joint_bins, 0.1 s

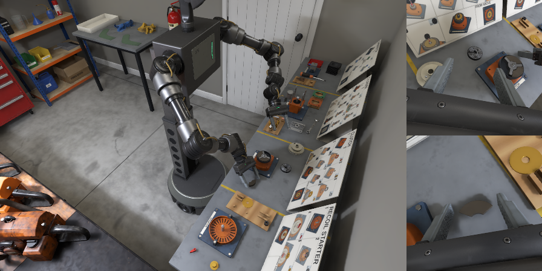R joints 59 32 -105 93 -38 -68 -28, 557 -263 27, 62 -24 -74, -36 -93 0, 71. L joints 60 33 -91 103 -13 -31 -104, 583 41 173, 57 -59 -57, -72 -69 0, 66. Torso joints 922. Base. Camera 770 -975 1100, -41 58 -71, 85 52 -6

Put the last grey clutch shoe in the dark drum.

128 128 127 127 129 128 128 165 128 128 128 128 128 128 128 154 128 128 128 128
